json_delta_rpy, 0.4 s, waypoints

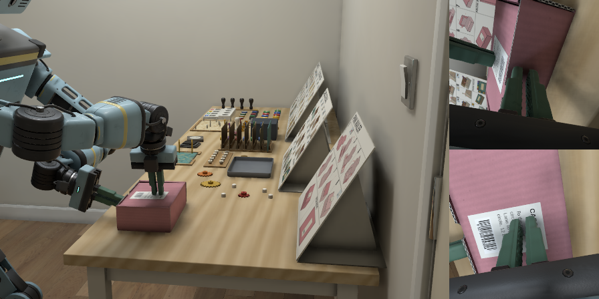R 547 13 79, 1 23 -97, 100 2 2, 6. L 448 -7 49, 94 0 -33, -33 -1 -94, 7. Base. Camera 904 -1339 533, -13 96 -24, 99 13 0

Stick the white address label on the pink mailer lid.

{"right": {"position": {"x": -30.4, "y": -0.2, "z": -2.4}, "rotation": {"roll": 0.0, "pitch": 0.5, "yaw": 0.1}, "grip": 0.07}, "left": {"position": {"x": 0.7, "y": 0.0, "z": -0.2}, "grip": 0.08}, "base": {"forward": 0.0, "left": 0.1, "turn_left": 0.0}}
